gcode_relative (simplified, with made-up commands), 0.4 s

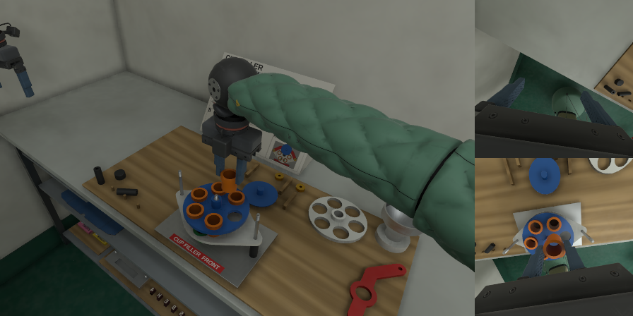R 629 -290 214, 1 1 -100, -20 -98 -1, 39. L 713 404 239, 0 0 -100, 0 -100 0, 110. Base. Camera 167 -450 647, 75 24 -62, 33 -94 4

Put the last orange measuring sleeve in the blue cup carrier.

T1 G91 G1 X-22.7 Y-20.2 Z-40.0 A-0.1 B-0.1 C-1.9 S32.7
T2 G91 G1 X0.4 Y-0.7 Z-0.1
